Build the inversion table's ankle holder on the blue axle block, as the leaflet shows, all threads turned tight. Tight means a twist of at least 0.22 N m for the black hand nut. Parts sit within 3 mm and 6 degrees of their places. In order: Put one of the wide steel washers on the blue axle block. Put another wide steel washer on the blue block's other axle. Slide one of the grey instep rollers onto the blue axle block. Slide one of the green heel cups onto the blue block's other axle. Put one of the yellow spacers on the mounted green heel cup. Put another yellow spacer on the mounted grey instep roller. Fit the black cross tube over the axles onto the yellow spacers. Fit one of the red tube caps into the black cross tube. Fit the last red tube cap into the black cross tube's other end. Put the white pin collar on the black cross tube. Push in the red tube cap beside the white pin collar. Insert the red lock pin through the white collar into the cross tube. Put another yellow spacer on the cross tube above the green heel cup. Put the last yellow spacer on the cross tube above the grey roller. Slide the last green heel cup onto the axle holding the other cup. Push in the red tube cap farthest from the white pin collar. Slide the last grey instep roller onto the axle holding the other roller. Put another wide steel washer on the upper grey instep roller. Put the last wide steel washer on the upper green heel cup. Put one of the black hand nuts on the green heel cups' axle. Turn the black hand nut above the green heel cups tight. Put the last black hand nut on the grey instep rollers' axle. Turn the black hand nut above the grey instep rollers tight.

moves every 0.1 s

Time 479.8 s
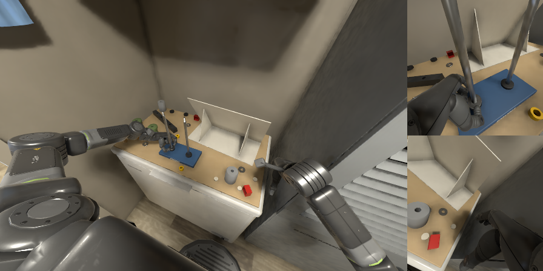C544 R567622316500600500539500592096t515488623i521606624m504606625r487607622l472604602e602612241 L454648376541587473445501417017t517476607i517432609m506455563r490457556l478458550e389572307 E523544

Lt500501500i500499500
Lt500502500i500498500
Lt500503500i500497500
Lt499504500i499495500m500501502r500501501l500501501
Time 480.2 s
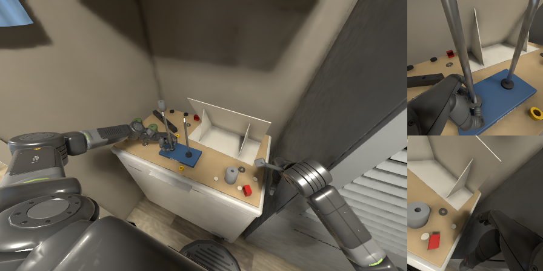C544 R567622316500600500539500592096t515488623i521606624m504606625r487607622l472604602e602612241 L454648376541587473445501417021t517478607i517430609m506455563r490457556l478458550e389572307 E523544

Lt499504499i499494499m500501505r500501502l500501503
Lt499503500i499496499m500500506r500502506l501502506
Lt500501500m500500506r500501504
Lm500500506r500503504
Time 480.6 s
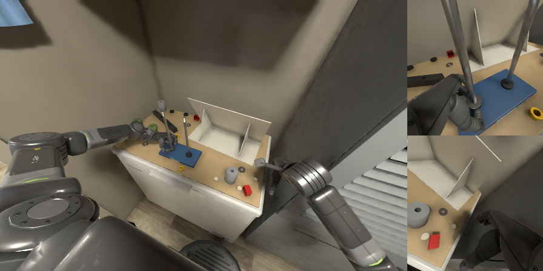C544 R567622316500600500539500592096t515488623i521606624m504606625r487607622l472604602e602612241 L454648376541587473445501417026t516481607i516425608m506455570r490459561l479461556e389572307 E523544

Lm500501505r500501505l500500502
Ll500500502
L498494501
L494486504m500500501l500500502
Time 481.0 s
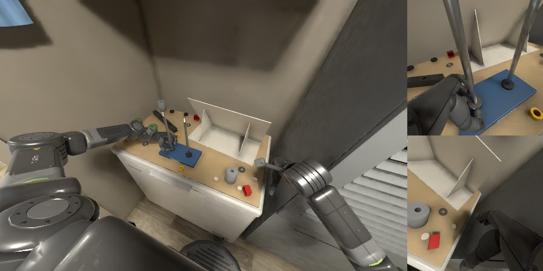C544 R567622316500600500539500592096t515488623i521606624m504606625r487607622l472604602e602612240 L454647376541587473445501417026t517481607i516425608m506456574r490460565l479461558e389572307 E523544

L491474505r500500501
L492461504
L495451503
L498446501
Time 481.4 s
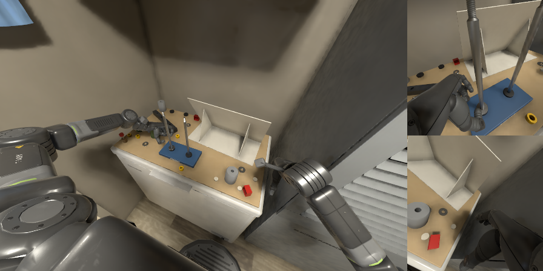C544 R567622316500600500539500592096t515488623i521606624m504606625r487607622l472604602e602612240 L451633378541587474445501417026t516481607i516425608m506456574r490460566l478461559e386566305 E523544

L500444499
L501444499
L501445499
L501445499
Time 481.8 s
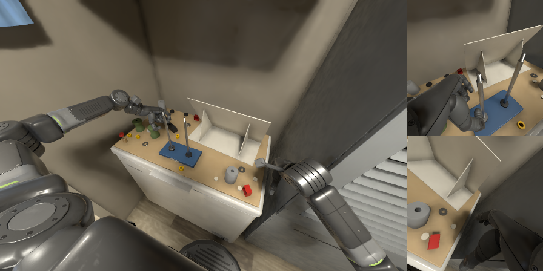C544 R567622316500600500539500592096t515488623i521606624m504606625r487607622l472604602e602612241 L451610378541587474445501417026t516481607i516425608m506456574r490460566l478461559e383560302 E523544

L501444498499501499500
L503444497
L509449490500504500500e500490503
L518456480500509500500
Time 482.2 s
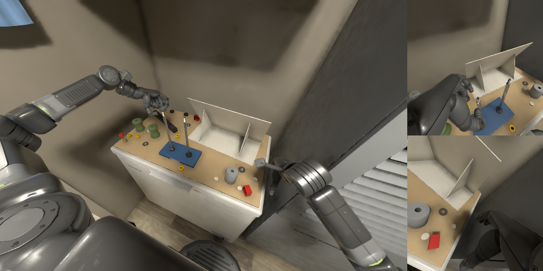C544 R567622316500600500539500592096t515488623i521606624m504606625r487607622l472604602e602612240 L453585376540587472442501419026t516481607i516425608m506456574r490460566l478461559e383556302 E523544

L526467470500513500500
L533484463499515500500
L537494459499517500500
L537501458500518500500
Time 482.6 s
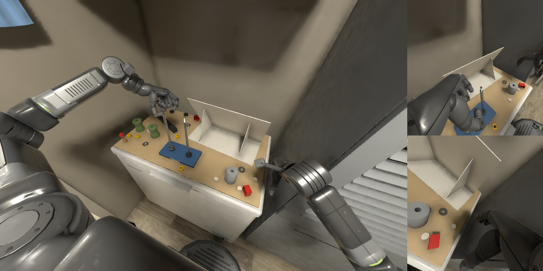C544 R567622316500600500539500592096t515488623i521606624m504606625r487607622l472604602e602612241 L466579360533587463425500434026t516481607i516425608m506456574r490460566l478461559e384555304 E523544

L536508459500517500500
L534515460499516500500
L533522462499516500500
L531528465500515500500
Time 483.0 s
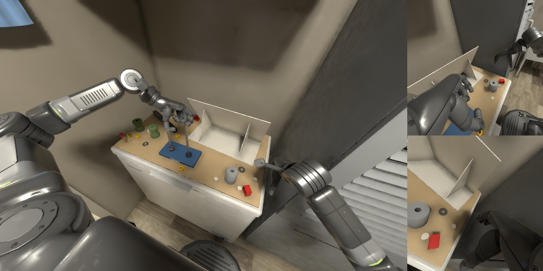C544 R567622316500600500539500592096t515488623i521606624m504606625r487607622l472604602e602612241 L480587344523587456411500454026t516481607i516425608m506456574r490460566l478461559e386557307 E523544

L528531468500513500500e509507510
L525531472500511499500e510507510
L521526476500510499500
L515520482500507500500
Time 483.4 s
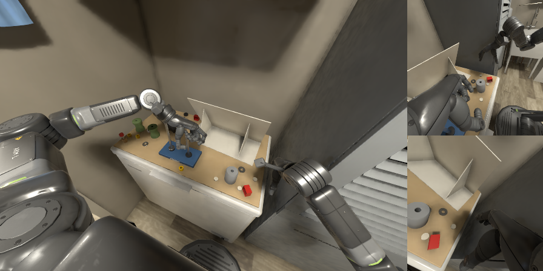C544 R567622316500600500539500592096t515488623i521606624m504606625r487607622l472604602e602612241 L489599333516587453405500469026t516481607i516425608m506456574r490460566l478461559e390561311 E523544

L509512488500504500500
hold
hold
L501499499
L501499499
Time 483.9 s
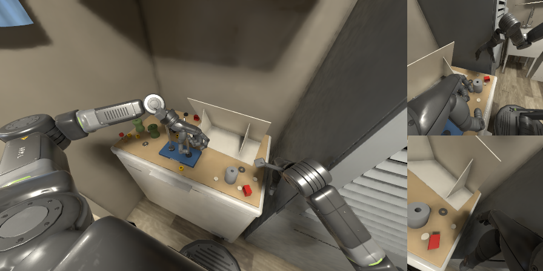C544 R567622316500600500539500592096t515488623i521606624m504606625r487607622l472604602e602612241 L491601331515587452404500471026t516481607i516425608m506456574r490460566l478461559e391562312 E523544

B499503500
B497512500
B495524499
B493536498
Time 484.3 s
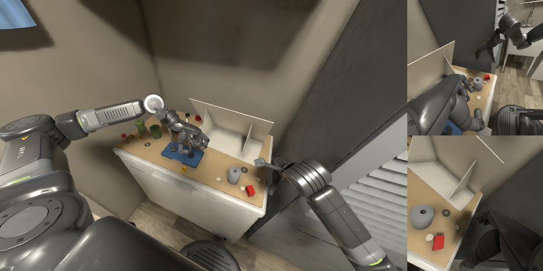C544 R566623317499600500539500592096t515488623i521606624m504606625r487607622l472604602e599612241 L490601331514587452404499471026t516481607i516425608m506456574r490460566l478461559e389562313 E523544

B490546498
B489553499
B488555498
B489552498
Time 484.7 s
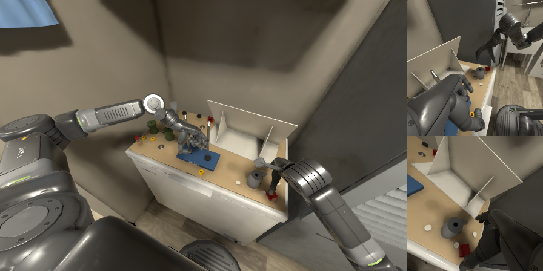C544 R567622316500600500539500592096t515488623i521606624m504606625r487607622l472604602e606612240 L491602331515587452404500470026t516481607i516425608m506456574r490460566l478461559e395562311 E523544

B490548498
B492540499
B493530499
B496518499
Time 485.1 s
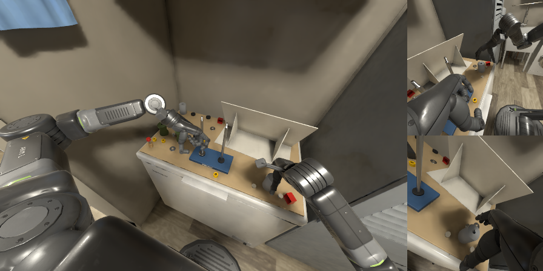C544 R568622316500600500539500592096t515488623i521606624m504606625r487607622l472604602e605612240 L492601330515586452404500470026t516481607i516425608m506456574r490460566l478461559e394562312 E523544

hold
hold
hold
hold
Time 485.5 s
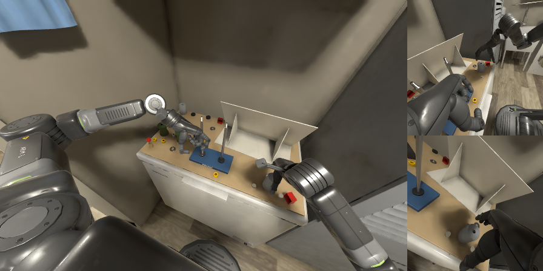C544 R567623316499600500539500592096t515488623i521606624m504606625r487607622l472604602e601612240 L491601331514587452404500471026t516481607i516425608m506456574r490460566l478461559e391562313 E523544

hold
hold
hold
hold
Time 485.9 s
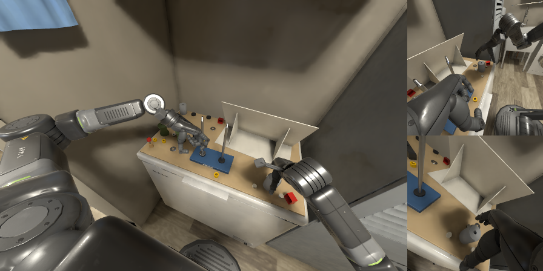C544 R567622316500600500539500592096t515488623i521606624m504606625r487607622l472604602e602612241 L491601331515587452404500470026t516481607i516425608m506456574r490460566l478461559e392562312 E523544

hold
hold
Ri499500500m500496500 L500499499
Ri498500500m500476497r500484501l500495502
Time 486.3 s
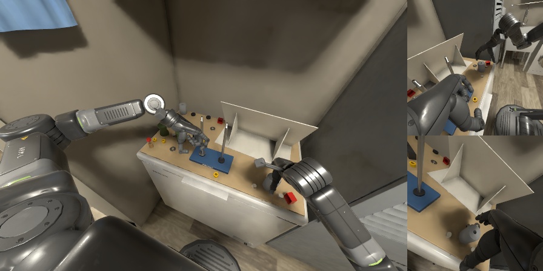C544 R567622316500600500539500592096t515488623i521606624m504603625r487606622l472604602e602612241 L490601331515587452404500470026t516481607i516425608m506456574r490460566l478461559e391562312 E523544

Ri496500500m501449480r500456492l502471507
R500499499i495500500m502446456r502438465l506442491
Rm502467457r503453448l507442463
Rm501488474r502479458l505468455
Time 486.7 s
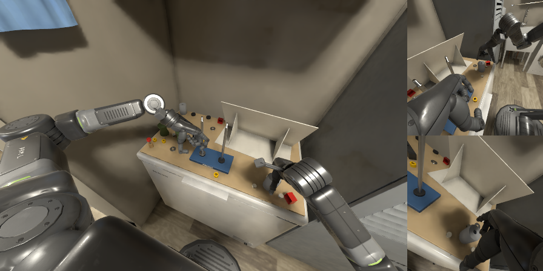C544 R566622316500600500539500592072t515488623i516604624m506545581r490540579l479539582e602612241 L490601331515587452404500470026t516481607i516425608m506456574r490460566l478461559e391562312 E523544

Rl501493470
Rm500499495l500501487
Rt500501500i500498500r500501496 L501499499
R506501501501501502500t500507501i500493501
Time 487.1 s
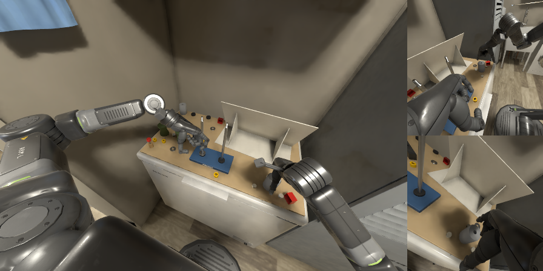C544 R566622316500600500539500592068t515489623i515600625m506544575r490540568l479539561e602612241 L490601331515587452404500470026t516481607i516425608m506456574r490460566l478461559e391562312 E523544

R513504502502502504500t500512501i500488500l500500499
R518506503503502506500t500514500i500492499
R519506503503502507500t500512495
R519506504503502507500t500512488i500494490
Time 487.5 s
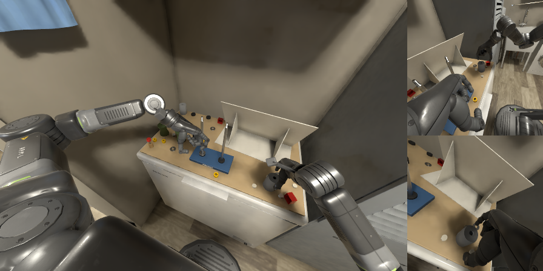C544 R572624318492600503542500591048t515504623i515590625m506544575r490540566l478539560e604613235 L490601331515587452404500470026t516481607i516425608m506456574r490460566l478461559e391562312 E523544

R519507504503502506500t500512484i500489483
R518506504504503506500t501510487i501490484
R518506504504503507500i500497492
R518506504504502507500i500497498
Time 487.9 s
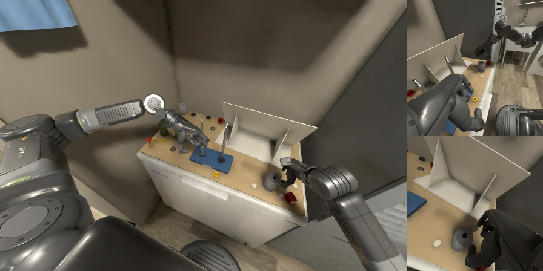C544 R580628321482598509545500589028t517518607i516578608m506544575r490540566l478539560e606613229 L490601331515587452404500470026t516481607i516425608m506456574r490460566l478461559e391562312 E523544

R519507503503502506500t500503499i501496498m500500499r500500499l501500499
R519507504504503506500t499500500i500500499m500499500
R518506504504503506500t499501500i500498499
R519506504504503506500i500500501
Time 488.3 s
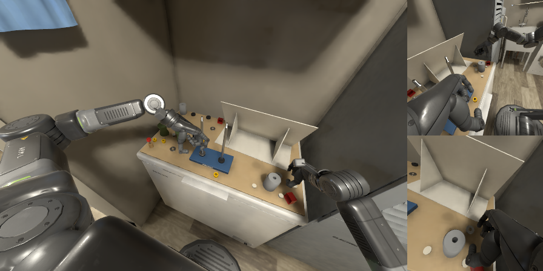C544 R587631323474595515548500587025t516519606i516575607m506543575r490540566l479539559e607613223 L490601331515587452404500470026t516481607i516425608m506456574r490460566l478461559e391562312 E523544

R518507504504502506500
R517508504504502506500t501500500
R517508505504502506500m500501500
R516510507504503506500
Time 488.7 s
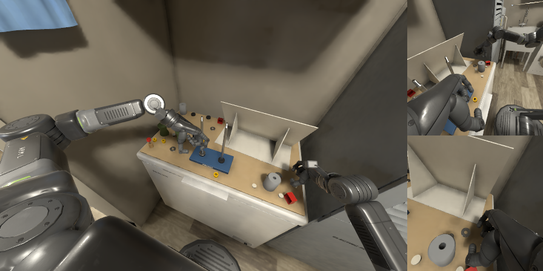C544 R595634326466592521551500586025t516519606i516575608m506543574r490540566l479539559e608613219 L490601331515587452404500470026t516481607i516425608m506456574r490460566l478461559e391562312 E523544

R514512508504503506500
R509516510503502506500
R506516512503502505500
R501517513
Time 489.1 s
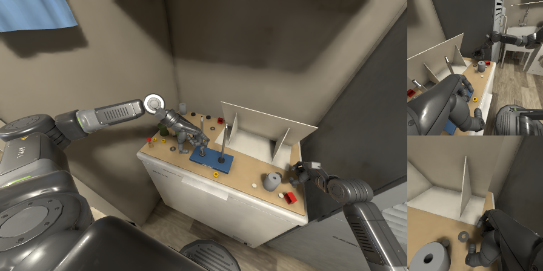C544 R598641331459588526554500584025t516519606i516575608m506544575r490540566l479539559e606615220 L490601331515587452404500470026t516481607i516425608m506456574r490460566l478461559e391562312 E523544

R497517512502501502500
R494516512
R493516511
R492514511
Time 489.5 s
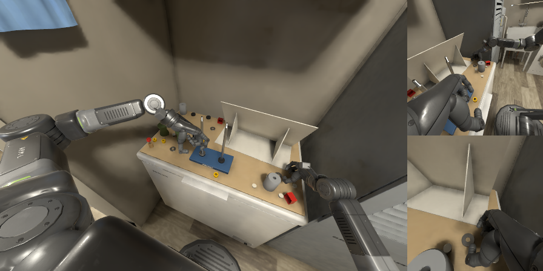C544 R596647335458587527554500584025t516519606i516575608m506544575r490540566l479539559e602618223 L490601331515587452404500470026t516481607i516425608m506456574r490460566l478461559e391562312 E523544

R492513509
R494508506
hold
hold
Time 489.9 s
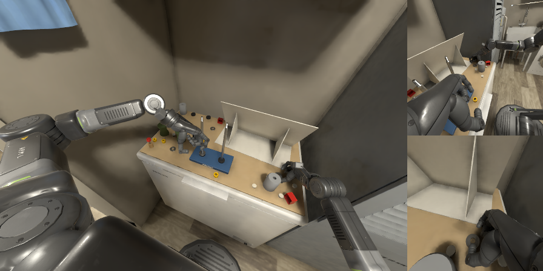C544 R593651338458587527554500584025t516519606i516575608m506544575r490540566l479539559e599619226 L490601331515587452404500470026t516481607i516425608m506456574r490460566l478461559e391562312 E523544

hold
hold
R499501498
R497502498500501501500
R496502498
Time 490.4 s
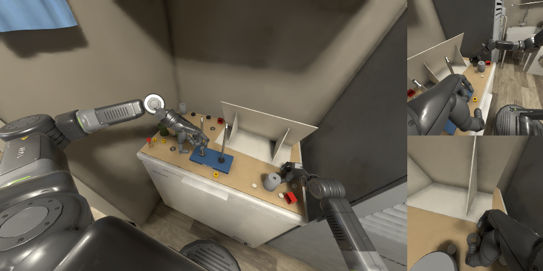C544 R592652338458586527555500584025t516519606i516575608m506544575r490540566l479539559e599620226 L490601331515587452404500470026t516481607i516425608m506456574r490460566l478461559e391562312 E523544

R497501498
R499502498
R500503499
R500504499
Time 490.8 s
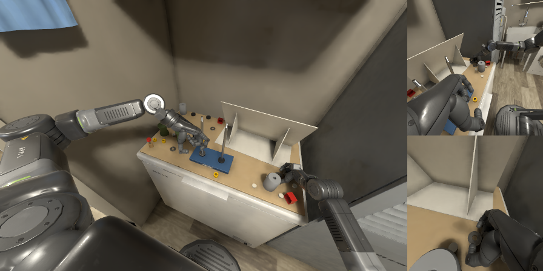C544 R592653338458586527555500584025t516519606i516575608m506544575r490540566l479539559e598620225 L490601331515587452404500470026t516481607i516425608m506456574r490460566l478461559e391562312 E523544

R500504499
R500504499
R501503499
R501502499
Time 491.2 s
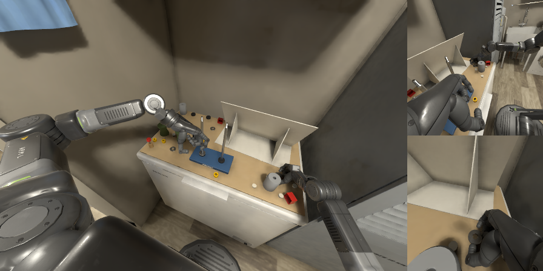C544 R592655338458586527555500584025t516519606i516575608m506544575r490540566l479539559e598621225 L490601331515587452404500470026t516481607i516425608m506456574r490460566l478461559e391562312 E523544

R500501499
R500501499
R500499499
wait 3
Ri499500500
hold
Rt500504500i500495500
hold
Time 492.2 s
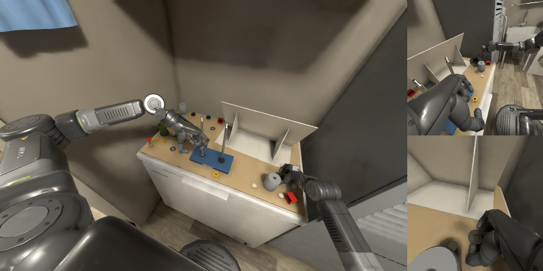C544 R592655338458586527555500584022t517521606i517573608m506544575r490540566l479539559e598621225 L490601331515587452404500470026t516481607i516425608m506456574r490460566l478461559e391562312 E523544

Ri500495500
Ri500495500
Ri500495500
Rt501503500i501495500
